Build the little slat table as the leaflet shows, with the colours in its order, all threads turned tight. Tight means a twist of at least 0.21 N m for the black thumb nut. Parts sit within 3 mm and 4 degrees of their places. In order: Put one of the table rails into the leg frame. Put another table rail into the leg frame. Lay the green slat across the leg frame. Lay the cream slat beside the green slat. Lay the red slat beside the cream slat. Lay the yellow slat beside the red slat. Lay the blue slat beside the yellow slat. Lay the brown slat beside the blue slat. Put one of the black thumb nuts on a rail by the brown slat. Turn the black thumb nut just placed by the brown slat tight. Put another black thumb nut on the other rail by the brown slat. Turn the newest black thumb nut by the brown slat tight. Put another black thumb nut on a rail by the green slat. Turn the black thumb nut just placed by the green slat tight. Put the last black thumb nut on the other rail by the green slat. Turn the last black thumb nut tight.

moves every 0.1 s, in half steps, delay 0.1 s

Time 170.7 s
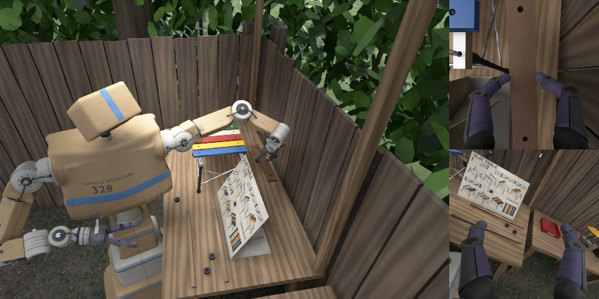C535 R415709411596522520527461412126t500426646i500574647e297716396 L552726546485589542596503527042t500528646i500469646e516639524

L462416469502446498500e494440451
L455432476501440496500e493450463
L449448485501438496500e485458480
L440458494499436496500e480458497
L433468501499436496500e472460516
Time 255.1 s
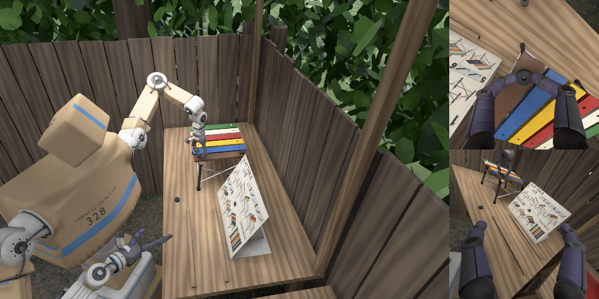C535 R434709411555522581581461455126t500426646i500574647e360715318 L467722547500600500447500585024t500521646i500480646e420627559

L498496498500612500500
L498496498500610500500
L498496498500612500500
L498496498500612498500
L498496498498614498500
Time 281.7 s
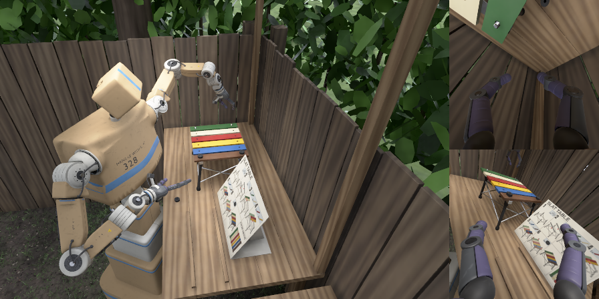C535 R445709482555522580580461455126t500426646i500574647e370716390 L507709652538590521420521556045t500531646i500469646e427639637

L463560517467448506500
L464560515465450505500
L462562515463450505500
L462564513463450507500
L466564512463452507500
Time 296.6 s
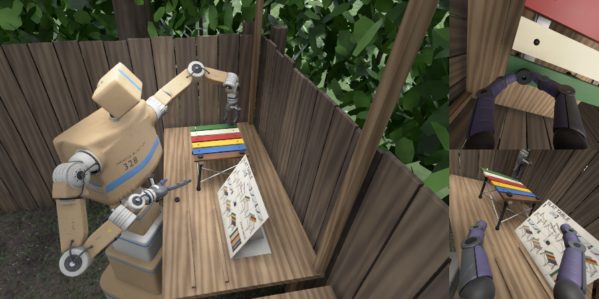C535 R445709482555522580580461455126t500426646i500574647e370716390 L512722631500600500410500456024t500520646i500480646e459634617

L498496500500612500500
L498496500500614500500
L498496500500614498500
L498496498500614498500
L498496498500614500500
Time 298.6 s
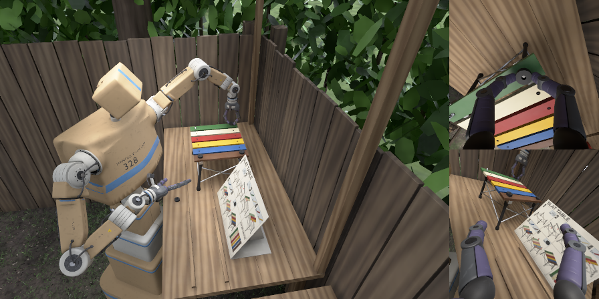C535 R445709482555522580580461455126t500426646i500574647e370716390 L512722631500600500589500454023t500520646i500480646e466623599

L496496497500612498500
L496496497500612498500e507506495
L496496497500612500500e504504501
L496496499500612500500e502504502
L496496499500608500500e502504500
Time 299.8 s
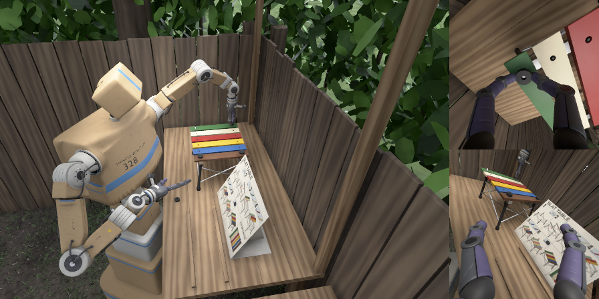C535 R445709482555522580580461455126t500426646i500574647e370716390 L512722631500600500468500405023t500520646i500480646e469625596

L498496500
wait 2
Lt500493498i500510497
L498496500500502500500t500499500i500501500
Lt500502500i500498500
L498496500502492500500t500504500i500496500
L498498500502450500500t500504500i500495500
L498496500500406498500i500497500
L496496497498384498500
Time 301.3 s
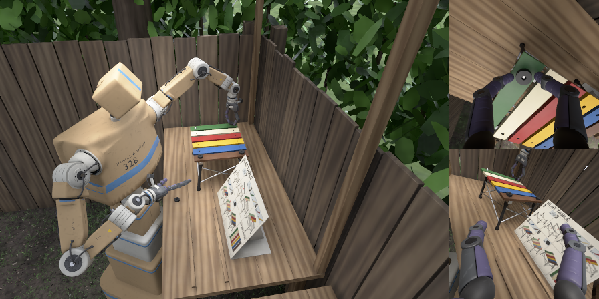C535 R445709482555522580580461455126t500426646i500574647e370716390 L512722631500600500583500445036t500526646i500474647e464623603

L496496497500380498500
L496496497500378498500
L496496497500378500500
L498496500500378500500
L498496500500380500500
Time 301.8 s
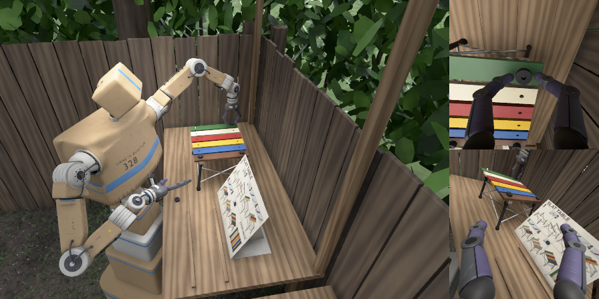C535 R445709482555522580580461455126t500426646i500574647e370716390 L512722631500600500588500548036t500527646i500474647e461625609

L498496500500378500500
L496498499500378500500
L496498497500380500500
L496496497500380500500
L496496497498378500500
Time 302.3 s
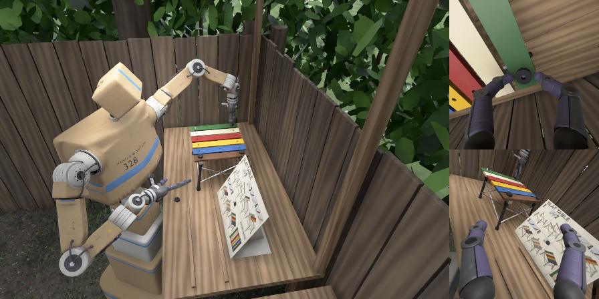C535 R445709482555522580580461455126t500426646i500574647e370716390 L512722631500600501497499600036t500527646i500474647e460629614

L496496499500380500500
L496496499500380500500
L498496500500378500500
L498498498500376498500
L496498497500376498500
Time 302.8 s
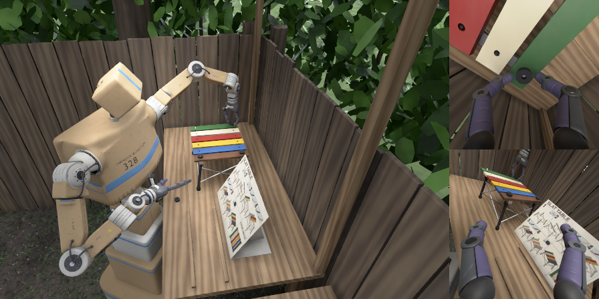C535 R445709482555522580580461455126t500426646i500574647e370716390 L512722631500600500410500544036t500527646i500474647e460635617

L496496499500380498500
L496496499498378500500
L496496497498378500500e506510499
L498496498500378500500
L498496498500384500500
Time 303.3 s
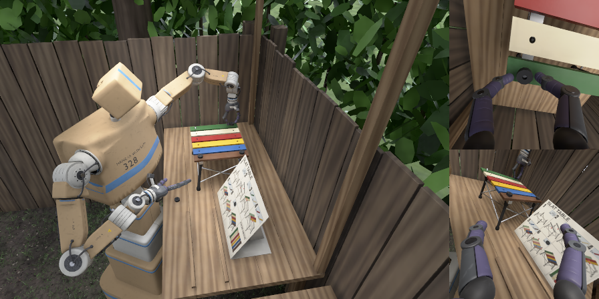C535 R445709482555522580580461455126t500426646i500574647e370716390 L512722631500600500419500441036t500527646i500474647e460638619

L496496499500426498500
L496496499500472498500
hold
hold
hold
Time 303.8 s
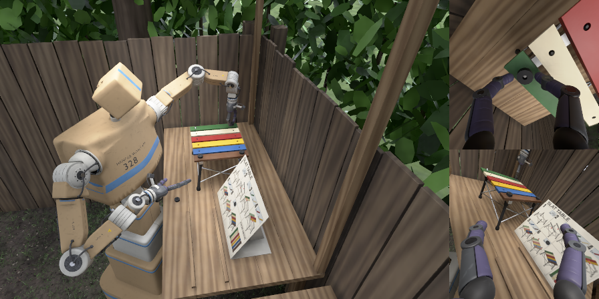C535 R445709482555522580580461455126t500426646i500574647e370716390 L512722631500600500452501412036t500527646i500474647e460639620

hold
hold
L496498497
hold
L496496497
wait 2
Lt500496500i500505500
hold
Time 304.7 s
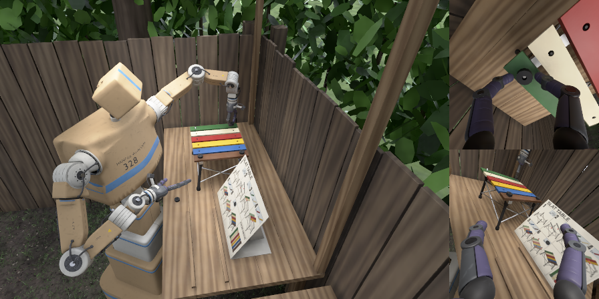C535 R445709482555522580580461455126t500426646i500574647e370716390 L512722631500600500452501412034t500526646i500475647e460639620

Lt500496500i500505500
Lt500496500i500505500
Lt500501500i500505500
Lt500496499i500507498
Lt500491497i500514495
Lt500486495i500519492
L494496497500524500500
L494496497500568500500t500487496i500519493
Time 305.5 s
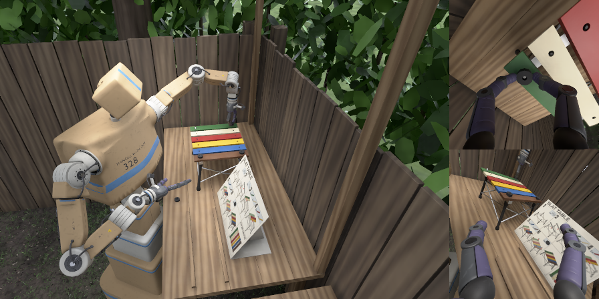C535 R445709482555522580580461455126t500426646i500574647e370716390 L512722631500600500451501413024t500521645i500481646e460639620

L496496499500600500500
L496496499502612500500
L496496499502614500500
L496496499500612500500
L496496501500614500500
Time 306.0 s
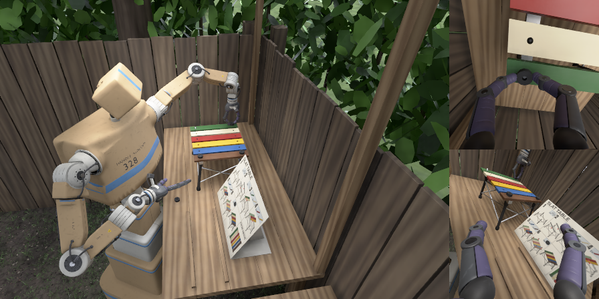C535 R445709482555522580580461455126t500426646i500574647e370716390 L512722631500600500401500485024t500521646i500481646e459636618

L496496501502612500500
L498496500502614500500
L498496500502616500500
L498496500500614500500
L498496500500612500500
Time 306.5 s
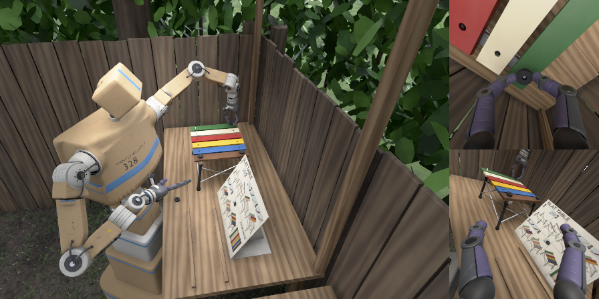C535 R445709482555522580580461455126t500426646i500574647e370716390 L512722631500600500435500576024t500521646i500480646e460631615

L498496500502614500500e507478477
L500496500502616500500
L500496500500612500500
L500496500500612500500
L498496500500614498500
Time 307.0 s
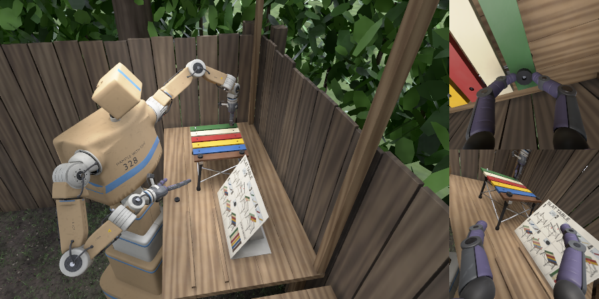C535 R445709482555522580580461455126t500426646i500574647e370716390 L512722631499600500531500595024t500521646i500480647e461626610

L500496498500614498500
L500496498500612500500
L498496498502612500500
L498496498500616498500
L498496498500614498500
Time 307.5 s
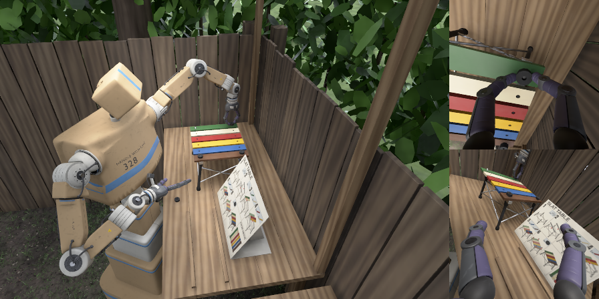C535 R445709482555522580580461455126t500426646i500574647e370716390 L512722631500600501597500525024t500521646i500480647e462624605

L498496498500616500500
L499496496500612500500
L498496498500612500500
L498498498500612500500
L496496497500614500500
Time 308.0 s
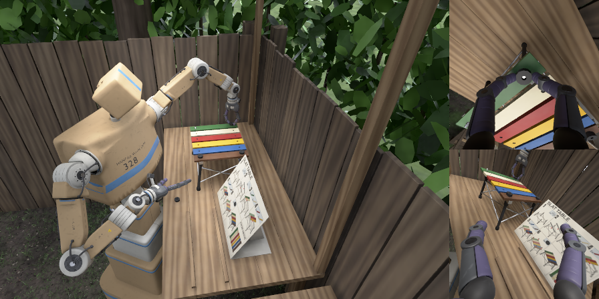C535 R445709482555522580580461455126t500426646i500574647e370716390 L512722631500600500578500437024t500521646i500480647e465623601

L496496497500614500500
L496498497500612500500
L496498497500614500500
L496496497500590500500e507506495
L496496499500544500500
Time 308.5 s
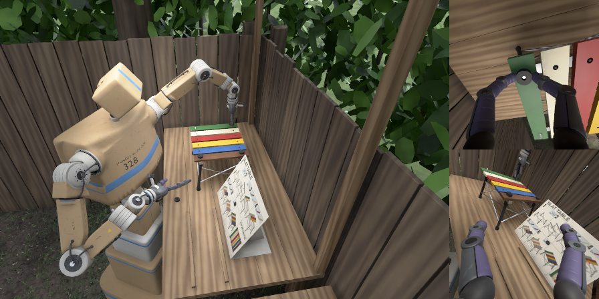C535 R445709482555522580580461455126t500426646i500574647e370716390 L512722631500600501479501402024t500521646i500480647e469625596

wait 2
L496496499500500500500t500491497i500515495
Lt500497499i500505498
Lt500501500i500499500
L498496500498492500500t500503500i500497500
L498496500498452500500t500504500i500496500
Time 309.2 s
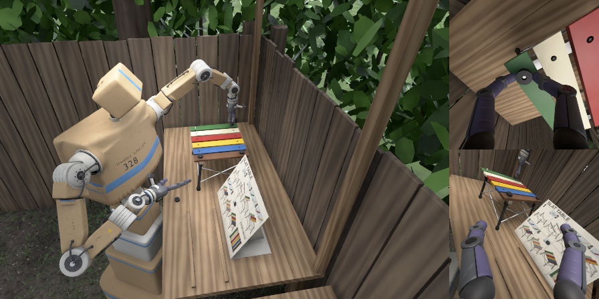C535 R445709482555522580580461455126t500426646i500574647e370716390 L512722631500600500468500405028t500522646i500478647e468625597

L498498500500406500500
L496498497500384500500i500497500
L496496497500380500500
L496496497500378500500
L498496500500378500500
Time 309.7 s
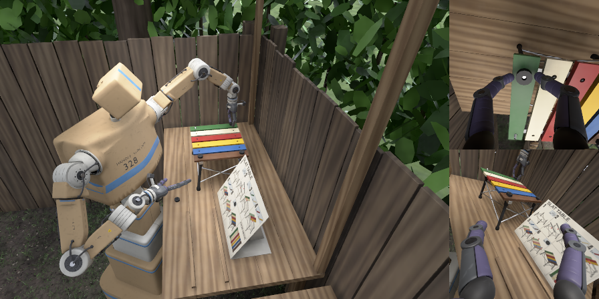C535 R445709482555522580580461455126t500426646i500574647e370716390 L512722631500600499552500415035t500526646i500474647e465623602

L498496500500378500500
L498496500500380500500
L496496497500380500500
L498496498500380500500
L498496498500380500500
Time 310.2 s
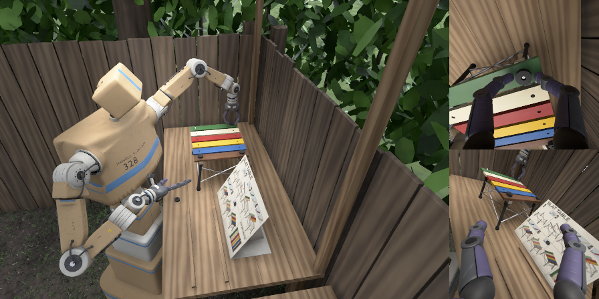C535 R445709482555522580580461455126t500426646i500574647e370716390 L512722631501600499600500507035t500526646i500474647e461625608

L496496499500378502500
L496496499500380502500
L498496500500380500500
L498496498500378500500
L496496497500378500500
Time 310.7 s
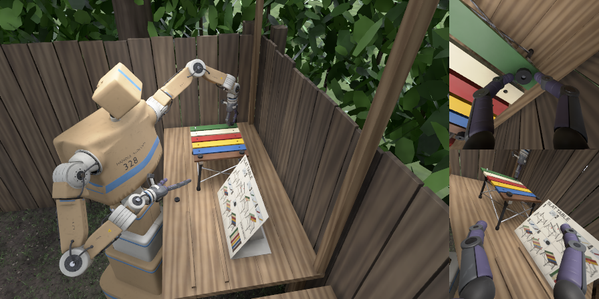C535 R445709482555522580580461455126t500426646i500574647e370716390 L512722631501600500540500592035t500526646i500474647e460628613

L496496499500378502500
L496496499500378502500
L496498499500378500500
L498498498500380500500
L496496497498380500500
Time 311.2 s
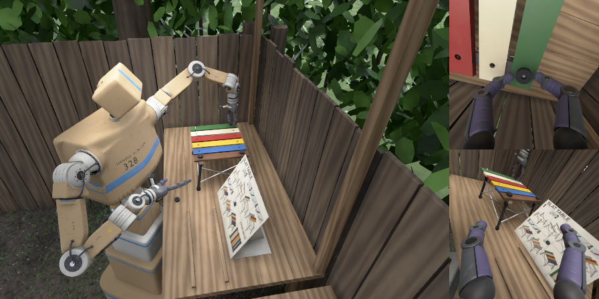C535 R445709482555522580580461455126t500426646i500574647e370716390 L512722631500600500437500578035t500526646i500474647e460634617

L496496497500380500500
L496496499500380500500
L496496499500380500500
L496496499500378500500e504508501
L498496498500378500500
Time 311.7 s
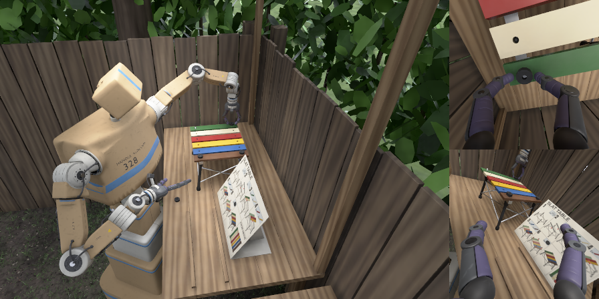C535 R445709482555522580580461455126t500426646i500574647e370716390 L512722631500600500402500480035t500526646i500474647e460638619

L496496497498378500500
L496498497498386500500
L496498499500428500500
hold
hold
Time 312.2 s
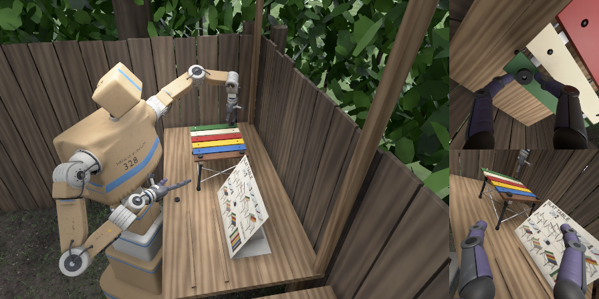C535 R445709482555522580580461455126t500426646i500574647e370716390 L512722631500600500452500412035t500526646i500474647e460640620

hold
Lt500495500i500506500
hold
Lt500495500i500506500
Lt500501500i500506500
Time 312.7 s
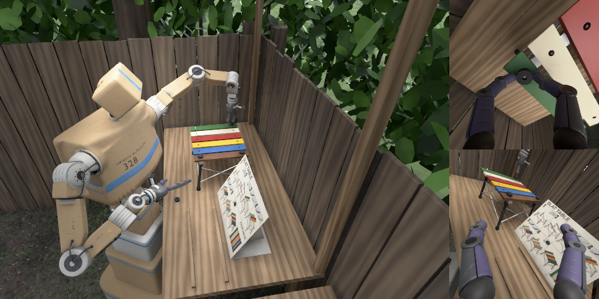C535 R445709482555522580580461455126t500426646i500574647e370716390 L512722631500600500452500412027t500523646i500479647e460640620

Lt500499499i500502499
Lt500493498i500509497
Lt500488496i500515494
Lt500486495i500519492
L498494498500524500500
L498494498500566500500
L496496497500600498500t500487496i500519493
L496496497500612498500
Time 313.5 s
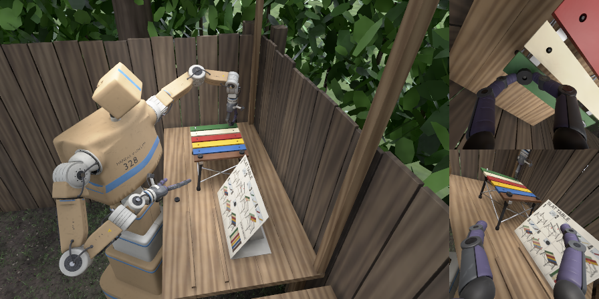C535 R445709482555522580580461455126t500426646i500574647e370716390 L512722631500600500428500431024t500521645i500481646e460639619

L496494499500612500500
L496494499502614500500
L498496500502614498500
L498496500500614498500
L496496499500612500500
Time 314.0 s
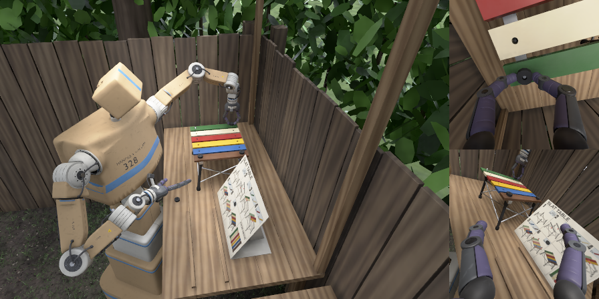C535 R445709482555522580580461455126t500426646i500574647e370716390 L512722631500600500403500525023t500521646i500481646e460635617

L498496500500614500500
L498496500500616500500
L498496500500616498500e505476480
L498496500502614498500
L498496500502612498500
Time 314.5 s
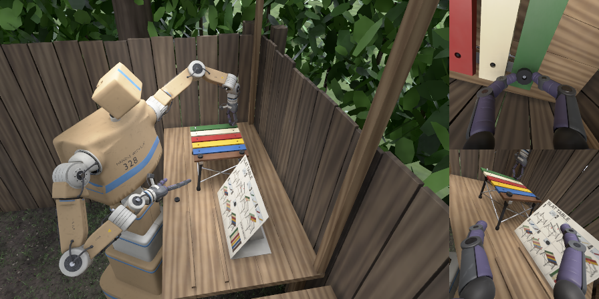C535 R445709482555522580580461455126t500426646i500574647e370716390 L512722631500600499471501596023t500521646i500481647e460629613

L498496500500614500500
L498496500500616500500
L498496500500614498500
L498496500500614498500
L498496500500614498500
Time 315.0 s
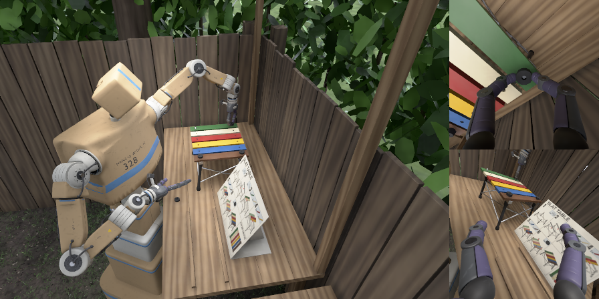C535 R445709482555522580580461455126t500426646i500574647e370716390 L512722631500600499566501575023t500520646i500480647e461625609

L498496500502612498500
L498496500502614498500
L498496500500614498500
L498496500500612500500
L498496500500614500500
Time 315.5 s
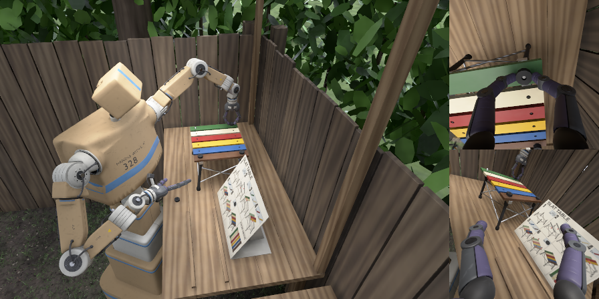C535 R445709482555522580580461455126t500426646i500574647e370716390 L512722631500600499599500484023t500520646i500480647e464624604

L498496498500614498500
L498496498500612498500
L498496500500612498500
L498496500500614500500
L498496500500612500500
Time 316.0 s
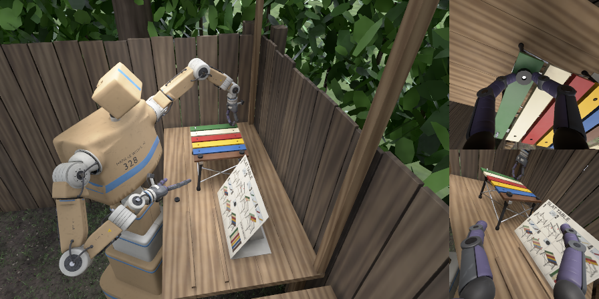C535 R445709482555522580580461455126t500426646i500574647e370716390 L512722631500600500538500408023t500520646i500480647e467624599

L498496498500616498500
L498496498500588498500
L498496500500544500500
hold
hold
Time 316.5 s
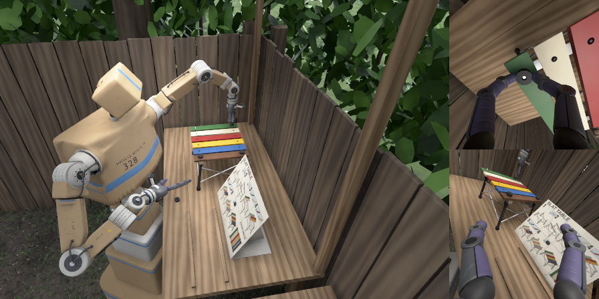C535 R445709482555522580580461455126t500426646i500574647e370716390 L512723631500600500468500405023t500521646i500481647e469626597

L498496500500500498500t500490497i500515495
Lt500497499i500505498
Lt500501500i500499500
L498494500502492500500t500503500i500497500
L498494500500456500500t500504500i500495500
